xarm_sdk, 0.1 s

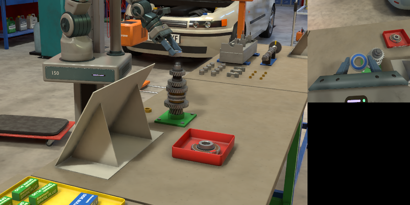R 213 472 1068, 18 68 -71, 96 -26 -1, 55. Base. Camera 2010 658 1420, -94 -14 -30, -15 99 1
arm.set_servo_cartesian([213.3, 472.0, 1067.6, -179.4, -44.6, 74.3])
arm.set_gripper_position(421)
base.move(0.0, 0.0, 0.0)

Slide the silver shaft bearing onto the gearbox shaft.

arm.set_servo_cartesian([258.3, 483.7, 1078.5, -179.4, -44.5, 67.8])
arm.set_gripper_position(313)
base.move(0.0, 0.1, 0.0)
